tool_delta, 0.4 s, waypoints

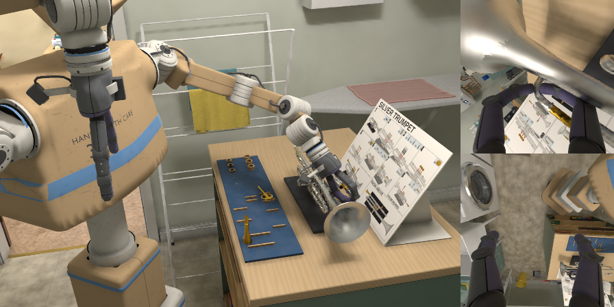R -200 304 596, 0 100 0, -17 0 99, 126, tips 0 -74 146, 0 74 147. L 288 659 1000, 52 71 -47, -21 64 74, 6, tips 0 11 129, 0 -11 130. Base. Camera 784, -3 44 90, 100 6 0

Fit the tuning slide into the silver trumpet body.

R500500500 L503513509500500500494t500485488i500522486 B500500500
